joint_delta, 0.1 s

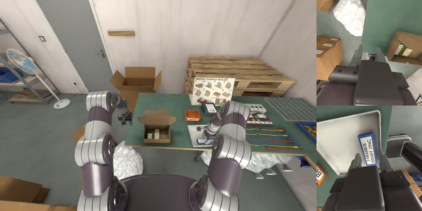R joints 27 54 13 89 0 24 59, 441 -379 47, -2 0 -100, -100 -8 2, 52. L joints 7 43 12 86 0 38 -7, 518 240 145, 1 0 -100, -1 -100 0, 40. Torso joints 839. Base. Camera 25 0 838, 71 0 -70, 0 -100 0

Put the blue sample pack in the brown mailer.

R500527508484497477503500 L500500500501500499500500 B500500500
